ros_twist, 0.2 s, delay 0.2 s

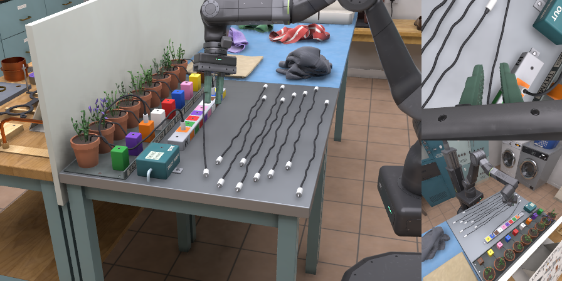R 662 -21 127, 4 43 -90, 88 42 24, 20. Base. Camera 535 1300 640, 9 -90 -43, -100 -9 -3

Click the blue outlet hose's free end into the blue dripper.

twist: {linear: {x: 0.014, y: 0.169, z: -0.070}, angular: {x: 0.46, y: 0.40, z: -0.34}}
gripper: {position: 0.020}
cmd_vel: {linear: {x: 0.000, y: 0.000}, angular: {z: 0.00}}
